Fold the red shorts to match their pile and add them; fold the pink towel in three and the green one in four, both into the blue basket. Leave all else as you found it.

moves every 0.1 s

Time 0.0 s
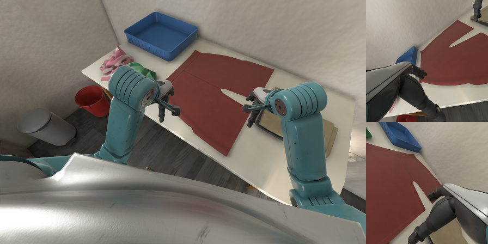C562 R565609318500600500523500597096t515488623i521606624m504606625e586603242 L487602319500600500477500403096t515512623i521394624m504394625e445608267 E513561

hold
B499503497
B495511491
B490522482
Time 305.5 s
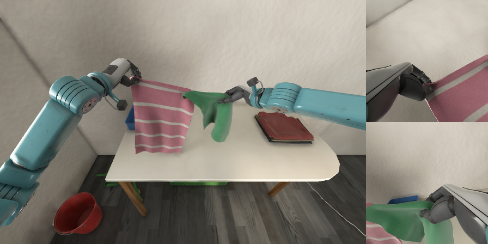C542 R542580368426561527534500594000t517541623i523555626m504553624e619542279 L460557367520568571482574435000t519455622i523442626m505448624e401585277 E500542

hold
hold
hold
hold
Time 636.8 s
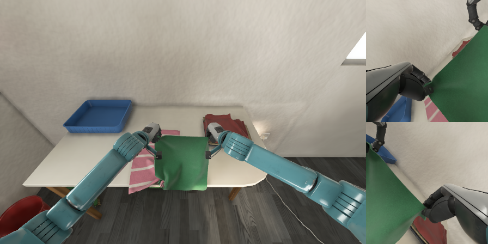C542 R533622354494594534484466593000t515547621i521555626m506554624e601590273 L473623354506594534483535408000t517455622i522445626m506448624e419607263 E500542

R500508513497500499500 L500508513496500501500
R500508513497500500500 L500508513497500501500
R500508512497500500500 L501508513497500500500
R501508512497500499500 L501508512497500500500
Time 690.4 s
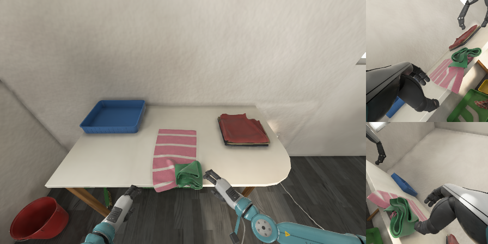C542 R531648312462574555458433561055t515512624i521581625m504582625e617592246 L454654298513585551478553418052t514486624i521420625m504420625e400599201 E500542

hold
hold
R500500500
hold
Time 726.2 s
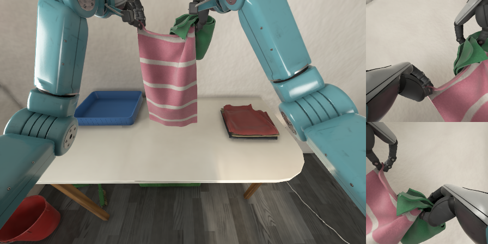C542 R514518382485579560481438577008t516537623i521560625m505558626e568545303 L468518382516574565482567428000t513455622i522445625m505446624e428556301 E500542

hold
hold
hold
hold
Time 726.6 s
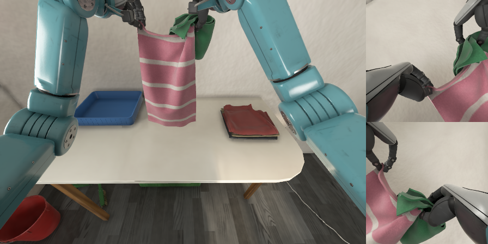C542 R514518382485579560481438577008t516537623i521560625m505558626e568545303 L468518382516574565482567428000t513455622i522445625m505446624e428556301 E500542

hold
hold
hold
hold
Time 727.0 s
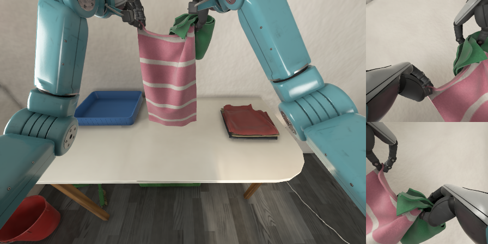C542 R514518382485579560481438577008t516537623i521560625m505558626e568545303 L468518382516574565482567428000t513455622i522445625m505446624e428556301 E500542

B501502500
B504508500
B507517500
R498501501 B510525500
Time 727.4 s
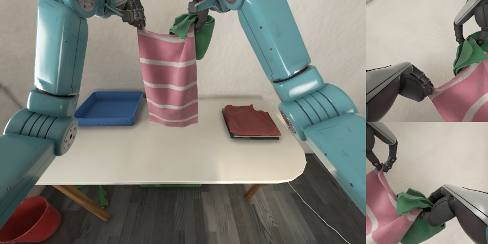C542 R514518382485579560482438576008t516537623i521560625m505558626e567545303 L468518382516574565482567428000t513455622i522445625m505446624e427556301 E500542

B513532500
B516538500
B518544500
B520550500
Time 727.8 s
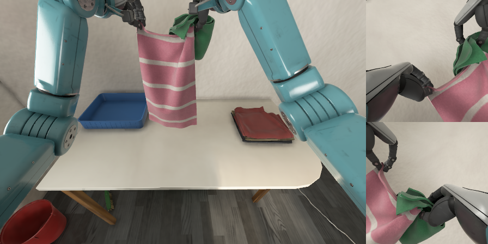C542 R514518382485579560481438576008t516537623i521560625m505558626e567545303 L468518382516574565482567428000t513455622i522445625m505446624e427556301 E500542

B522555501
B524558501
B525561500
B526563500
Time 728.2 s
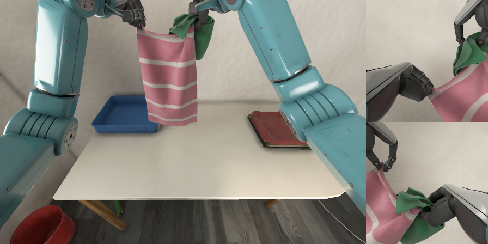C542 R514518382485579560481438577008t516537623i521560625m505558626e568545303 L468518382516574565482567428000t513455622i522445625m505446624e427556301 E500542

B526564500
B526564500
B526563500
B525561500
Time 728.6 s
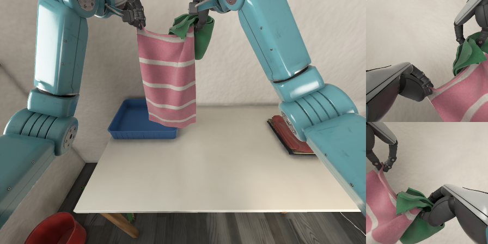C542 R514518382485579560481438577008t516537623i521560625m505558626e568545303 L468518382516574565482567428000t513455622i522445625m505446624e428556301 E500542

B524558501
B522554501
B520549500
B518544500
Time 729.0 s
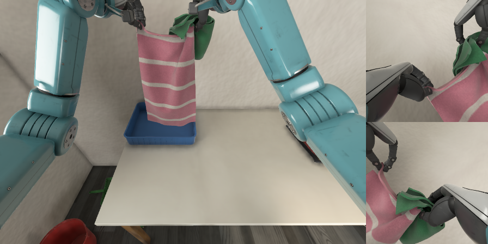C542 R514518382485579560481438577008t516537623i521560625m505558626e568545303 L468518382516574565482567428000t513455622i522445625m505446624e428556301 E500542

B516538500
B513532500
B510525500
B507517500
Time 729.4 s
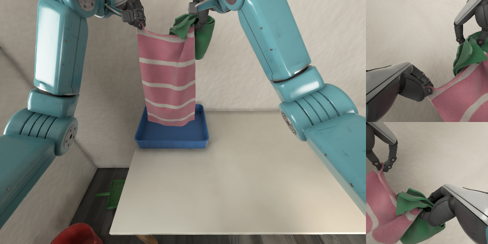C542 R514518382485579560481438577008t516537623i521560625m505558626e568545302 L468518382516574565482567428000t513455622i522445625m505446624e428556301 E500542

B504509500
hold
hold
hold
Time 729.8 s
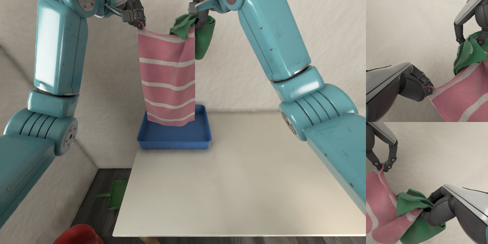C542 R514518382485579560481438577008t516537623i521560625m505558626e568545303 L468518382516574565482567428000t513455622i522445625m505446624e427556301 E500542

hold
hold
hold
hold
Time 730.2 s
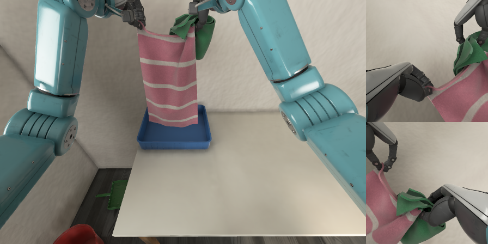C542 R514518382485579560481438577008t516537623i521560625m505558626e568545303 L468518382516574565482567428000t513455622i522445625m505446624e428556301 E500542

hold
hold
hold
hold
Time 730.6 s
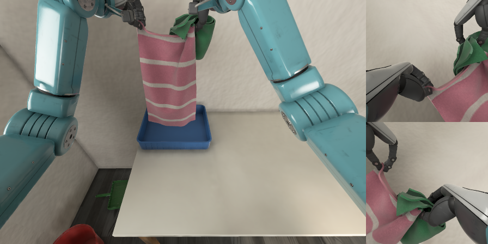C542 R514518382485579560481438577008t516537623i521560625m505558626e568545303 L468518382516574565482567428000t513455622i522445625m505446624e428556301 E500542

hold
hold
hold
hold
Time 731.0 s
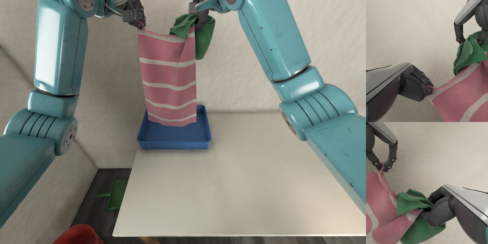C542 R514518382485579560481438577008t516537623i521560625m505558626e568545303 L468518382516574565482567428000t513455622i522445625m505446624e428556301 E500542

hold
hold
hold
hold
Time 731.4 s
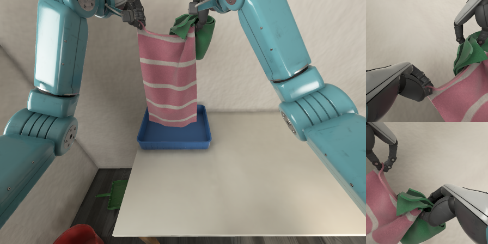C542 R514518382485579560481438577008t516537623i521560625m505558626e568545303 L468518382516574565482567428000t513455622i522445625m505446624e428556301 E500542

hold
hold
hold
hold
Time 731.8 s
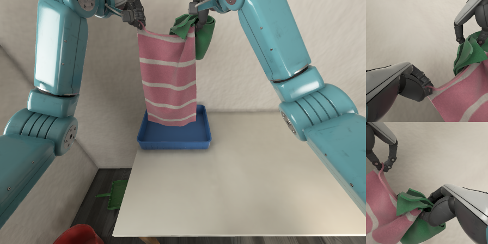C542 R514518382485579560481438577008t516537623i521560625m505558626e568545303 L468518382516574565482567428000t513455622i522445625m505446624e428556301 E500542

hold
hold
hold
hold
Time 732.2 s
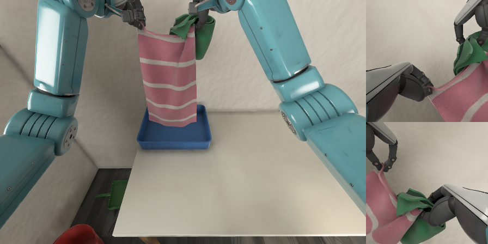C542 R514518382485579560481438577008t516537623i521560625m505558626e568545303 L468518382516574565482567428000t513455622i522445625m505446624e428556301 E500542

hold
hold
hold
hold
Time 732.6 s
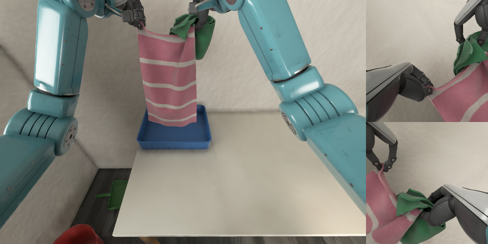C542 R514518382485579560481438577008t516537623i521560625m505558626e568545303 L468518382516574565482567428000t513455622i522445625m505446624e428556301 E500542

hold
hold
hold
hold
